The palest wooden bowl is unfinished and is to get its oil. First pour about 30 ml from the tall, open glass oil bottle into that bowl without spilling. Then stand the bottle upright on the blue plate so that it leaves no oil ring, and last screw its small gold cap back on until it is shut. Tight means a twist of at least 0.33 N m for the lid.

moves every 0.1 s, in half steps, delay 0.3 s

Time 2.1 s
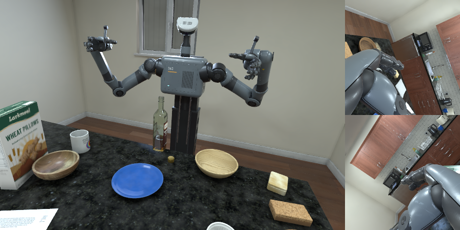C521 R422502481571500430430504429096t517487622i529606624m506607625r482607621e412580575 L575514446414498449454463580096t517513622i529394624m506393625r482393621e640573536

hold
L496508498501502498500
L491520495500506496500
L482538492499512493500
L470560488500518488500
L459580487500526484500
L450596486498530483500
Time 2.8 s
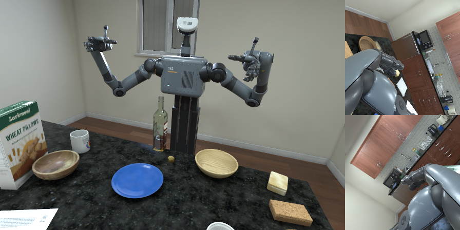C521 R422502481571500430430504429096t517487622i529606624m506607625r482607621e412580575 L572518445411500454456464583096t517513622i529394623m506393625r482393621e639575537

L442602493495532484500
L438604500493534484500
L434602507490534485500
L431598514488532489500
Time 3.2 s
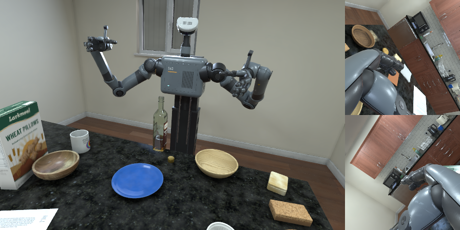C521 R422502481571501430430504429096t517487622i529606624m506607625r482607621e412580575 L562538444404511473471470591096t517513622i529394623m506393625r482393621e635581540

L426594523486530492500
L424590531485528494500
L421586536484526496500
L418580541481526497500
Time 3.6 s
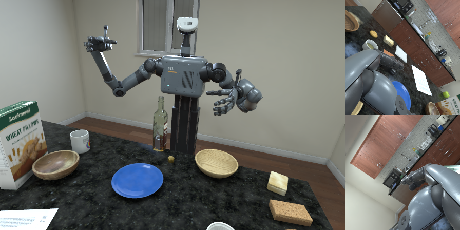C521 R422502481571501430430504429096t517487622i529606624m506607625r482607621e412580575 L546560447402517496492480598096t517513622i529394623m506393625r482393621e628588544

L424570543481522497500
L432556540485518498500
L448542533489514499500
L465528522491510500500
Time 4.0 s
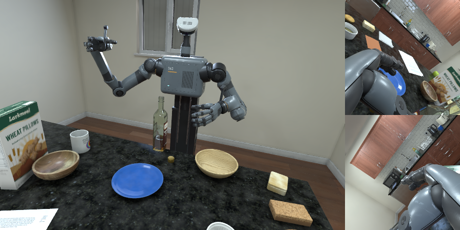C521 R422502481571501430430504429096t517487622i529606624m506607625r482607621e412580575 L529577457403520512510493599096t517513622i529394623m506393625r482393621e619595548

L482514513
hold
hold
hold
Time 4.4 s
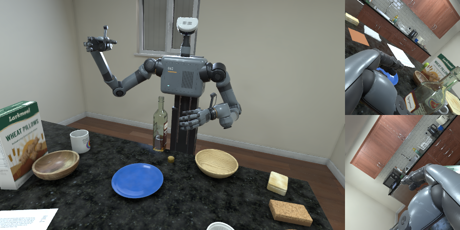C521 R422502481571500430430504429096t517487622i529606624m506607625r482607621e412580575 L521583462404521518518500598096t517513622i529394623m506393625r482393621e615598550

hold
L494506499t500497501i500503501m500503500r500503500
L487514499t500496501i500504501m500505500r500505500
L474524497t500496501i500504501m500505500r500505500
L463532496t500496501i500503500m500504500r500504500e472516496
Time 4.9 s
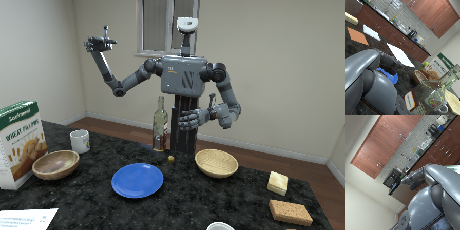C521 R422502481571500430430504429096t517487622i529606624m506607625r482607621e412580575 L521584462404521518518500598096t517512622i529395624m506394625r482394621e615598550

L455540495t500494501i500503500m500501500
L447542496t500498500i500501500m500501500
L445538500m500501500
L448532503
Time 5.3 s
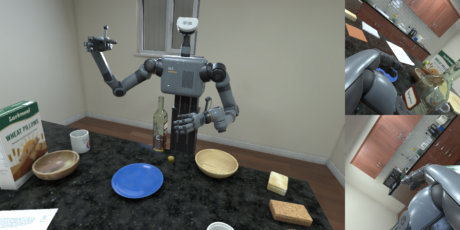C521 R422502481571500430430504429096t517487622i529606624m506607625r482607621e412580575 L513591461404520518518500598090t517506624i528400625m506399625r483400621e609601549

L451522505t500501500
L455514507
L460510506e476510494
L468508505
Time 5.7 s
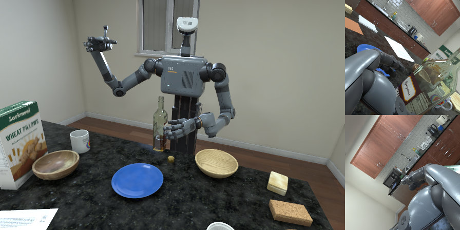C521 R422502481571500430430504429096t517487622i529606624m506607625r482607621e412580575 L502598462404520518518500598090t517506623i528400625m506400625r483400621e603604547

L477504505
L486502504
L495502502
hold
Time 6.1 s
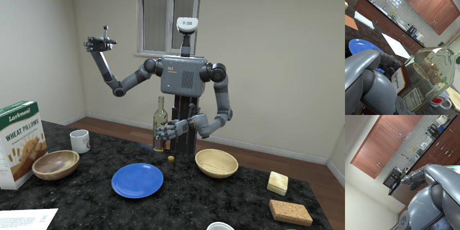C521 R422502481571500430430504429096t517487622i529606624m506607625r482607621e412580575 L494599463404521518518500598090t517506623i528400625m506400625r483400621e599606546

hold
Lt500497500i500503500m500503500r500503500
Lt500491500i499509500m500509500r501508500
Lt500488500i499512500m500512500r501512500
Lt500488500i499511500m500512500r501512500
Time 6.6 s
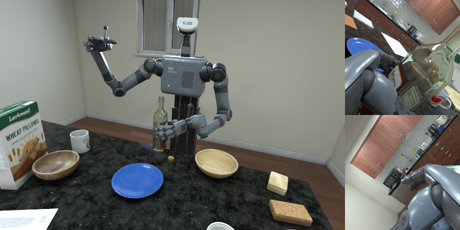C521 R422502481571500430430504429096t517487622i529606624m506607625r482607621e412580575 L494600463404521518518500598088t517506624i528401625m506400625r483401621e599606546

Lt500488500i499512500m500512500r501512500
Lt500488500i499512500m500512500r501512500
Lt500494500i500502500m500501500r500501500
Lt501478498i500507499m500503499r500502500
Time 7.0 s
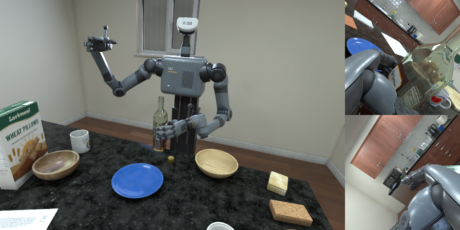C521 R422502481571500430430504429096t517487622i529606624m506607625r482607621e412580575 L494600463404521517518500598060t517492624i527416625m506415625r484414621e599606546

Lt503463493i499515498m500506498r500504499
Lt503460491i499519497m500510498
Lt503460490i498522497m500514498
Lt503460489i498523496r500507500
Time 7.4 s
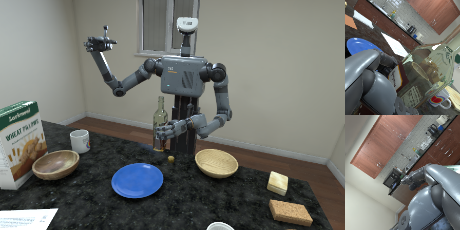C521 R422502481571500430430504429096t517487622i529606624m506607625r482607621e412580575 L494600463404521518518500598057t517489624i527417625m506416624r484415621e599606546

hold
hold
hold
L504490497
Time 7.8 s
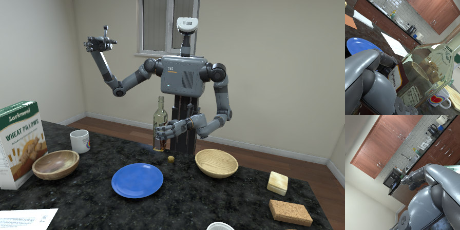C521 R422502481571500430430504429096t517487622i529606624m506607625r482607621e412580575 L494600463404521518518500598056t517489624i527418625m506416625r484415621e599606546

L509478496
L517458494
L525442491
L532426488e514494478
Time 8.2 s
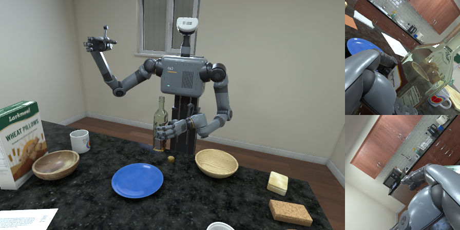C521 R422503481571500430430504429096t517487622i529606624m506607625r482607621e412580575 L494598463404521518518499598056t515489624i527418625m506416625r484415621e600606545

L538420485498500499500t506460489r500506499e514494475
L547430480495498497500
L557444475494492494500
L572462469490486490500
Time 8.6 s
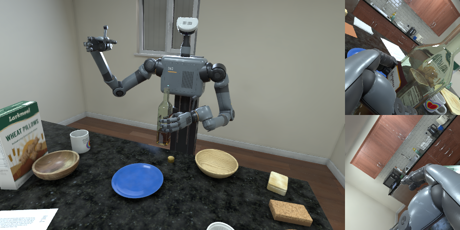C521 R422502481571500430430504429096t517487622i529606624m506607625r482607621e412580575 L501584460404521517518500598056t515489624i527418625m506416625r484415621e603605541

L585478467487482486500e535484510
L595494464485480482500e535484524
L602502460484478480500e535482528
L603504458482476479500
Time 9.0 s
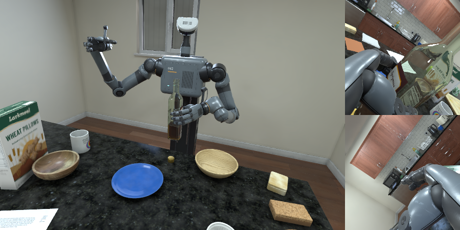C521 R422503481571500430430504429096t517487622i529606624m506607625r482607621e412580575 L516576453405529507509506599056t516489623i527418625m506416625r484415621e610601540

L602504460479474479500
L602506460481474480500
L601506458482474479500e516486525
L601506458482476479500e510490519
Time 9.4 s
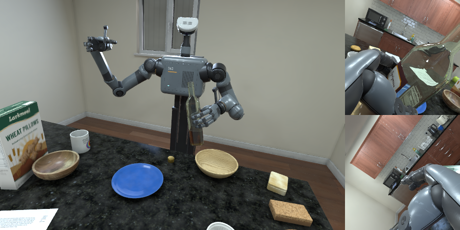C521 R422502481571500430430504429096t517487622i529606624m506607625r482607621e412580575 L538577443411543486493519598056t516489623i527418625m506416625r484415621e617597546

L600506459482476479500
L600506459482474479500e526478514
L603506458482474479500e552456510
L602506460480474478500e565438506
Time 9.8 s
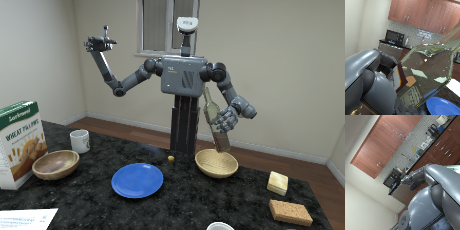C521 R422503481571500430430504429096t517487622i529606624m506607625r482607621e412580575 L560579433423552464480533592056t517489623i527418625m506417625r484415621e621594550

L600506459480474478500e561434502
L595506461482476479500e548444497
L587508463483478477500e525468496
L568510471484482475500e502496496
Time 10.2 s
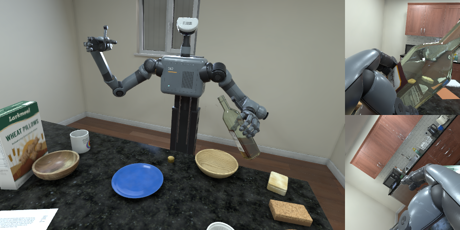C521 R422502481571500430430504429096t517487622i529606624m506607625r482607621e412580575 L582581423440557444470550582056t517489624i527418625m506417625r484415621e633582552

L545512481486486476500t505459489r500506500e489514499
L520512493488490475500e483524502
L503510499491494479500
L494506503495498484500
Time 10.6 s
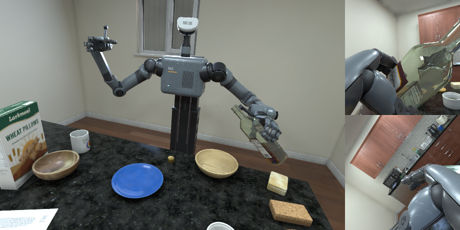C521 R422502480571501430430504429096t517487622i529606624m506607625r482607621e412580575 L598584416458558430470564571056t518489624i527418624m506417625r484416621e636579551

L491504504497500489500
L496500503498500492500t502459489m500512497r500505500
L499498502
hold
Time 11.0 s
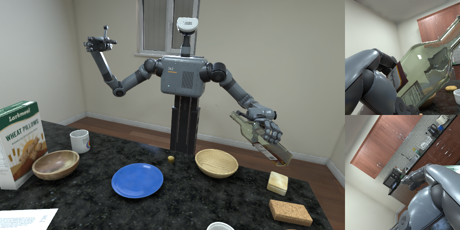C521 R422502481571500430430504429096t517487622i529606624m506607625r482607621e412580575 L598586416467559426476570567055t519490624i527418624m506418625r484417621e633583552

L499496502500500500500
hold
Lt501459490i499521497
hold
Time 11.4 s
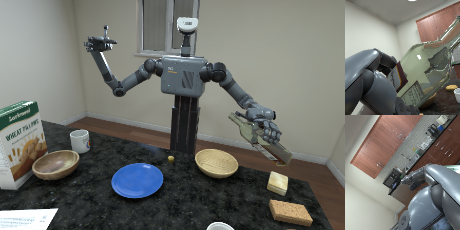C521 R422502481571501430430504429096t517487622i529606624m506607625r482607621e412580575 L598586416468559426477571567055t519490624i527418624m506418625r484417621e632583551

L500496504
hold
Lt501458489
L499496502
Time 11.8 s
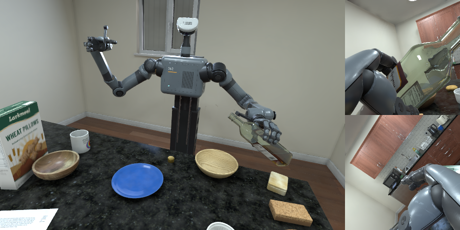C521 R422502481571501430430504429096t517487622i529606624m506607625r482607621e412580575 L598586416468559426477571567056t518490624i527419625m506418625r484417621e632583552

hold
hold
Rr501492501
Rr503463497
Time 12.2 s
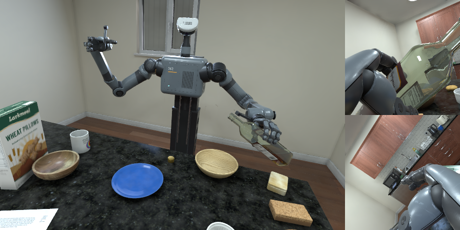C521 R422502481571501430430504429096t517487622i529606624m506607625r482607621e412580575 L598586416468559426477571567056t517490624i527419625m506418625r484416621e632583552

Rr505438472
Rr504447451
Rr501473456
Rr500494476
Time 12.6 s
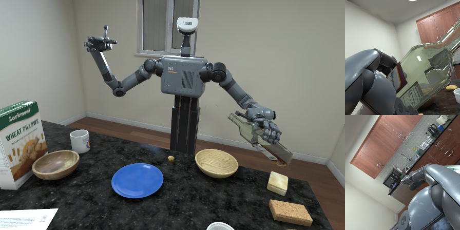C521 R422502481571501430430504429096t517487622i529606624m506607625r486566616e412580575 L598586416468559426477571567056t517490624i527419625m506418625r484416621e632583552

Rr500498492
Rr500500495
Rr500501496
R504496500498496495500
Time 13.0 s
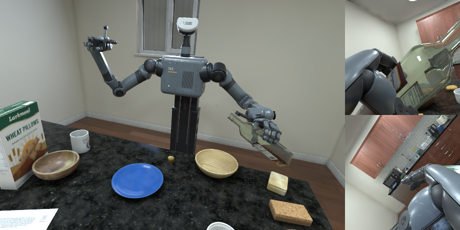C521 R422502481571501430430504429096t517487622i529606624m506607625r487539571e412580575 L598586416468559426477571567056t517490624i527419625m506418625r484416621e632583552

R514492496497492485500e503502495
R525488491497486473500e504504493
R534484489495480463500e507508488
R539478487495474451500e508510482
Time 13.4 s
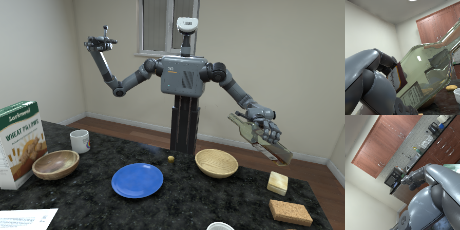C521 R424501480573496432432507427096t517487622i529606623m506607625r487540567e412580574 L598586416468559426477571567056t517490624i527419625m506418625r484416621e632583552

R543472485495468438500e511512476
R544468483499462427500e513514473
R541468479502456417500e515514469
R536468476508450406500e517516466
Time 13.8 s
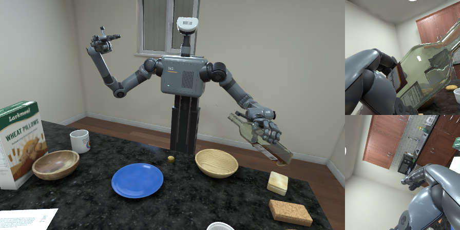C521 R432496477578467447453525415096t517487622i529606623m506607625r487540567e413582571 L598586416468559426477571567056t517490624i527419625m506418625r484416621e632583552

R531472469516444397500e520516463
R525480459524438390500e522514460
R524494445534432384500e526516457
R525512429542426379500e529514456
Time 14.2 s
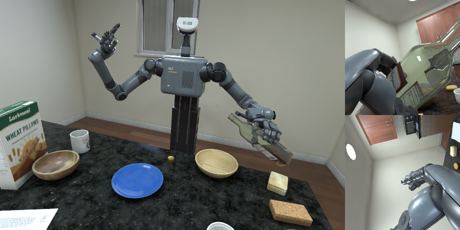C521 R439487472553422468511544411096t517487622i529606623m506607625r487540567e417584563 L598586416468559426477571567056t517490624i527419625m506418625r484416621e632583552

R532530413552422376500e530512455
R548554396561420376500e531510456
R572578389570418377500
R600604389578420379500
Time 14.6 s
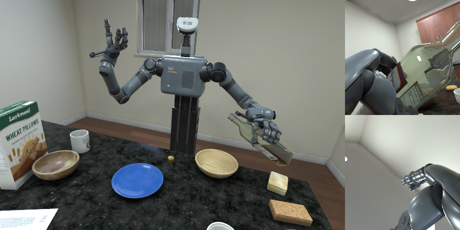C521 R443489456493412453585519450096t517487622i529606623m506607625r487540567e423587553 L598586416468559426477571567056t517490624i527419625m506418625r484416621e632583552

R630624396587422384500
R660644412596426388500
R690670433607434397500e537502458
R690698449611456419500e540502460
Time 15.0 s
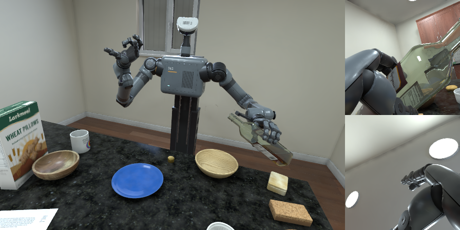C521 R464512430479472406585447496096t517487622i529606623m506607625r487540567e431589543 L598586416468559426477571567056t517490624i527419625m506418625r484416621e632583552

R664718467608478450500
R642724496604490473500
R628716529600496489500e541500472
R580672542584504501500e530496475
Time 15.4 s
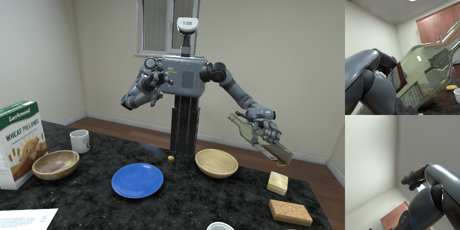C521 R504556419517550415545420461096t517487622i529606623m506607625r487540567e441591535 L598586416468559426477571567056t517490624i527419625m506418625r484416621e632583552

R513608535564514508500e512492482
R472564526548516513500e503488486 Lt504458489i499520497r499505499
R461546524542516514500e501490487
R465538526538514514500e501492489
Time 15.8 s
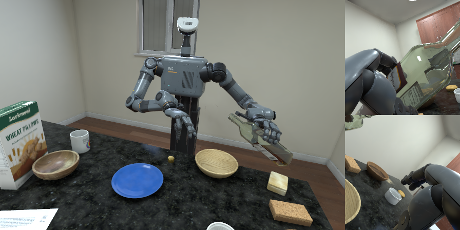C521 R521595426518590460540456420096t517487622i529606623m506607625r487540567e448591531 L598586416468559426477571567056t517490624i527419625m506418625r484416621e632583552

R473530528533512511500
R478522527526510510500
R480518523523508508500
R485512519518506508500
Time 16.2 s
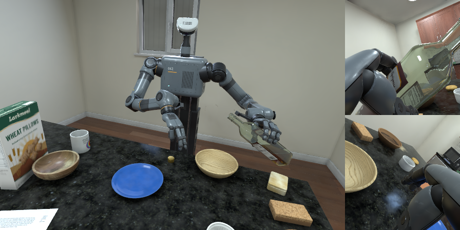C521 R514604433506599485533484407096t517487622i529606623m506607625r487540567e448589529 L598586416468559426477571567056t517490624i527419625m506418624r484416621e632583552

R488508514513502505500
R492504510
R497500505502502501500
R501500503 Lt503458489i499520497r499505499
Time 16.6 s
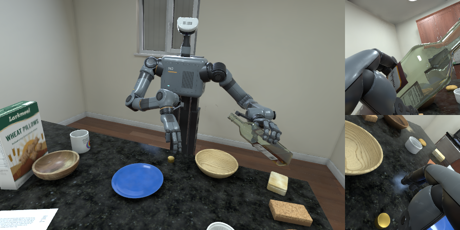C521 R510607438501600499530499405096t517487622i529606623m506607625r487540567e448588527 L598586416468559426477571567056t517490624i527419625m506418624r484417621e632583552

Li499520497r499505499
Li499520497r499506499
Li499520497r499506500
hold
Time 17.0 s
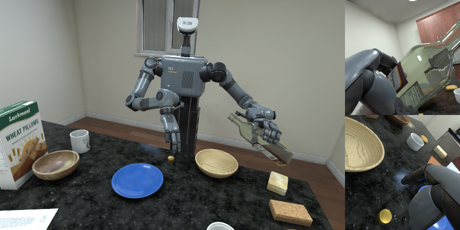C521 R510608438500600500529500404096t517487622i529606623m506607625r487540567e448588527 L598586416468559426477571567055t517490624i527419625m506418624r484417621e632583552

R497498501
R496498503 Li499520497r499505499
R498498504 Li499520497r499505499
Li499520497r499505499
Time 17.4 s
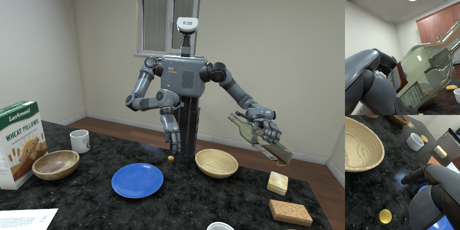C521 R510608438500600500529500404096t517487622i529606623m506607625r487540567e448588527 L598586416468559426477571567055t517490624i527419625m506418624r484417621e632583552

Li499520497r499506500
Li499520497r499506500
R500504500t500505501i499495501m500494500 Lt502458489i499520497r499506500
R500514500t500511502i499489501m500489500 Li499520497r499505499
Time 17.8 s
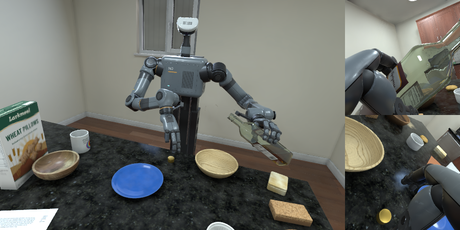C521 R510607438500600500529500404096t517487622i529606623m506607625r487540567e448588528 L598586416468559426477571567055t517490624i527419625m506418624r484417621e632583552

R498528499t500514502i499489501m500488500 L499498502499500497500i499520497r499505499
R498544499t500511501i499488500m500488500 L500500500498498495500i499520497r499505499
R498554499i499488500m500488500 L500500500499498493500i499520497r499506500
R500554500i499489500m500488500 L500500500499498493500i499520497r499506500
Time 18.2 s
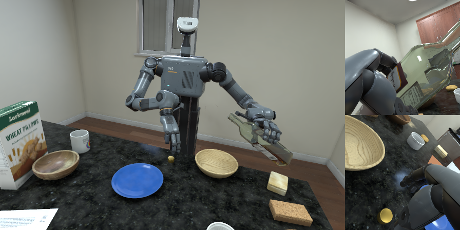C521 R510611438500600500529500404084t517496623i528596625m506597625r487540567e448589528 L598586416468559426477571567055t517490624i527419625m506418624r484416621e632583552

R500546500t500503498i499489500m500488500 L503500499499498493500i499520497r499506500
R499538502t500508499i500495500m500495500 L503500499499498493500i499520497r499506499
R499528502t500510500i500496500m500496500 L501500498499498493500i499520497r499506499
R499518502t500503500i500498500m500498500 L500500500498500495500t503458489i499520497r499506499
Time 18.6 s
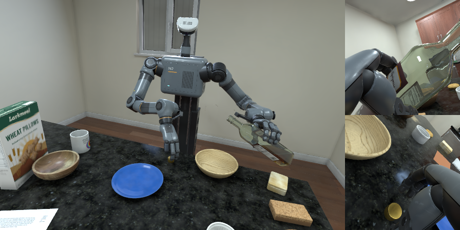C521 R510622437500600500529500404062t517503624i527581625m506582625r487540567e449592531 L598587415472560425479572566056t517490624i527419625m506418624r484416621e630585551

R499508502t500511500i499491499m500491499r500500498 L500500500497500494500i499520497r499506500
Rt500503500i500495500m500496500r500500499 L502500501498498492500i499520497r499506500
Rt500508500i499492500m500492500r500500501 L502502501499498493500i499520497r499506500
Rt500510500i499490500m500490500r500500501 L502500501499500493500i499520497r499505499
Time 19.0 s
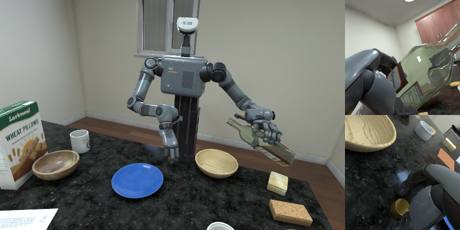C521 R510626438500600500529500404047t517512624i526576625m506577624r487540566e449593532 L599588415475561425482574565055t517490624i527419625m506418624r484416621e630586551

Rt500511500i499489500m500488500 L502502501498500492500i499520497r499505499
Rt500511500i499495500m500495500 L502502501497500494500i499520497r499505499
Rt500507499i500497499m500497499 L502502501498500495500i499520497r499506500
Rt502522493i499490496m500491495r500500497 L502502501499500493500i499520497r499506500
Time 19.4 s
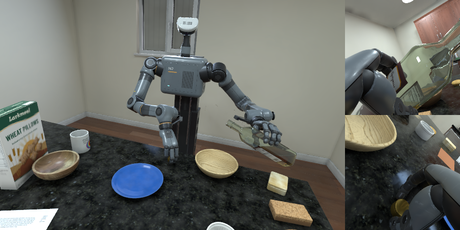C521 R510626438500600500529500404027t517522624i525565625m506566625r487540567e449593533 L600589414478561424485575564055t517490624i527419625m506418624r484416621e629586551

Rt504534486i499483493m500484492 L502502501499500493500i499520497r499506500
Rt504537485i498481493m500482492r500500497 L502502501497500494500i499520497r499505499
R500494500t504538485i498480493m500481492r500500497 L501502503497500494500i500520497r499505499
R499486502t504537485r500500497 L501502503499500493500i500520497r499505499
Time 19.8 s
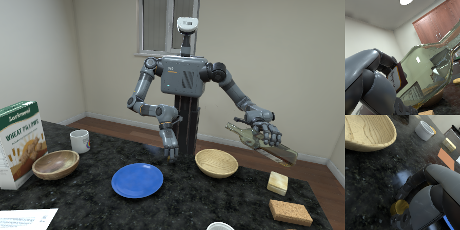C521 R510626438500600500529500404024t517525623i525564624m506565624r487540565e449593533 L600590414481561423488576564056t517490624i527419625m506418624r484416621e630586551

R499470502m500480491r500500497 L501502503499500493500i500520497r499506500
R497454501r500500497 L501502503497500494500i500520497r499506500
R490438497500498500500 L502502501497500494500i500520497r499506500
R479426493500494500500t505536486r500501498 L502502501499500493500i500520497r499505499
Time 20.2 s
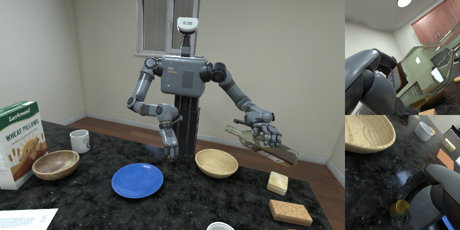C521 R510623438500600500529500404023t516525623i525563625m506565625r487540561e449592532 L601591414483561422492577563055t517490624i527419625m506418624r484416621e630586551

R461416488500492500500 L502502501499500493500i500520497r499505499
R443412483500488500500t505535486i498481493m500481492r500501498 L501502503497500494500i500520497r499505499
R431410476500486500500 L499502502497500494500i500520497r499506500
R424408472500484500500 L499502502499500493500i500520497r499506500
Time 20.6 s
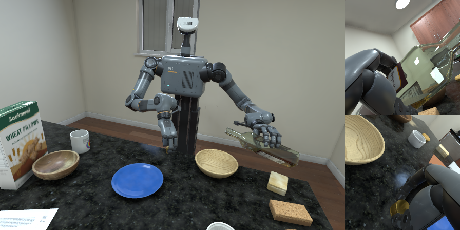C521 R505608436500600500533500405023t516525623i525563625m506565624r487541558e446588528 L601593414486561422495579562056t517490624i527419625m506418624r484416621e630586551

R420410472502482501500t505534487i499482494m500482492r500502499 L501502503499500493500i500520497r499506500
R418408471500482500500 L502502501498500495500i500520497r499505500
R418406471500484500500 L502502501497500494500i500520497r499505500
R417408473500484500500t505533488 L499502502498500492500i500520497r499505499
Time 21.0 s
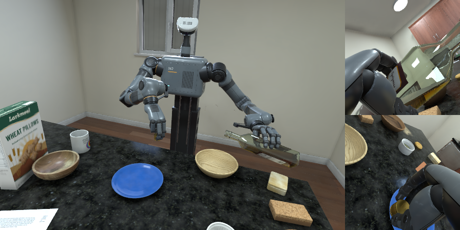C521 R490589430500600500544500410023t516525623i525563625m506565625r487542557e438578523 L602594414489560421499580561056t517490624i527419625m506418624r484416621e629586551

R417408473500482500500t505532488i499483493m500483492 L499504502499500493500t504458489i500520497r499505499
R418408471500482500500 L499502502498500495500i500520497r499505499
R418408471500484500500t504531489i499483494 L501502503498500495500i500520497r499505500
R420410472499484502500t504532488 L501502503498500495500i500520497r499505500
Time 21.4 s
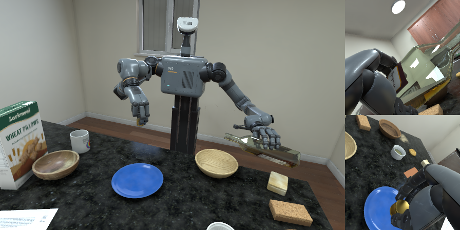C521 R472569423500600500555500417023t517525623i525563625m506565625r486543556e433564517 L602595414491559420502580560056t517490624i527419625m506418624r484416621e629587551

R425416475497486501500t504534487m500483492 L501500503498500495500i500520497r499505500
R435426478498488499500 L499498502t502458489i500520497r499505500
R448442483500490500500 L499498502i500520497r499505500
R465458490499492502500 Li500520497r499505500
